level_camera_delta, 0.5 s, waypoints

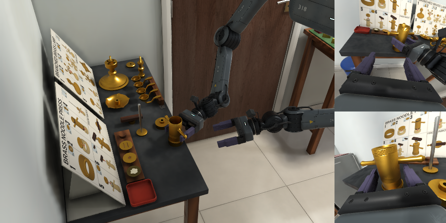R 12 899 936, -69 -1 -72, -72 0 69, 70. L 178 888 906, -96 26 -7, -8 0 100, 80. Base. Camera 1750, -1 64 76, 100 2 0

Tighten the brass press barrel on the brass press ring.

R526495527500500499500 L500500500501500500499 B500501500
